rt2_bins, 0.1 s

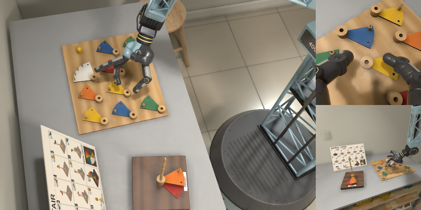R 639 -392 85, 55 38 -74, 60 -80 4, 52, tips 0 -39 176, 30 125 157, 0 36 178, -30 124 157. Camera 987 345 1433, -27 -39 -88, -88 47 6

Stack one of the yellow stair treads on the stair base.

0 128 128 128 128 128 128 168 128 128 128 128 128 128 128 128 128 128 128 128
